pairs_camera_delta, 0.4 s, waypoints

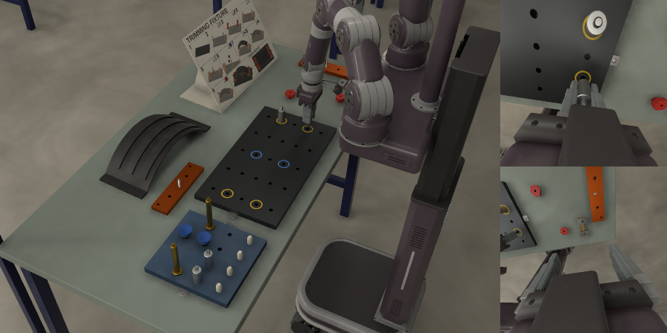R 363 -526 2016, 0 72 70, 45 -62 64, 94. L 202 -171 1976, 0 72 69, 45 -62 65, 24. Base. Camera 1320, 0 -72 -69

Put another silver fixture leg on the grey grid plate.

R: position x=+0 y=+0 z=+0 | L: position x=-1 y=+3 z=+1 grip=-11
